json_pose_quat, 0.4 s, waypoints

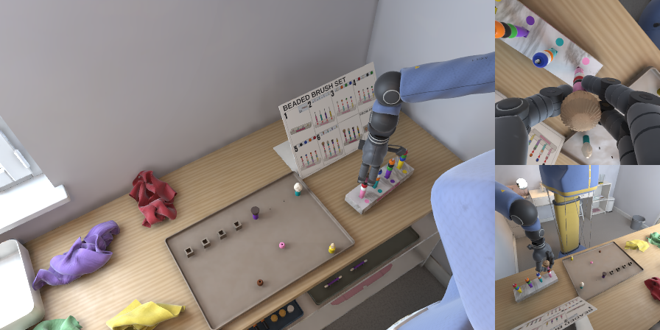R 540 -545 160, 0 0 -100, -50 87 0, 7, tips 0 -16 176, 15 14 177, -15 13 177. Base. Camera 133 215 1258, 50 -36 -79, -64 -77 -6
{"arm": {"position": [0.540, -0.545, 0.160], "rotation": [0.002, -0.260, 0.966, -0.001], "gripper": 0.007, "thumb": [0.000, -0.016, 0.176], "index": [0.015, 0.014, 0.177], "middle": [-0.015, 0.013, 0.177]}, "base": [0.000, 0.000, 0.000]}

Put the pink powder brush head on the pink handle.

{"arm": {"position": [0.536, -0.543, 0.159], "rotation": [0.002, 0.123, 0.992, -0.002], "gripper": 0.000, "thumb": [0.000, -0.009, 0.173], "index": [0.015, 0.010, 0.176], "middle": [-0.015, 0.010, 0.177]}, "base": [0.000, 0.000, -0.001]}
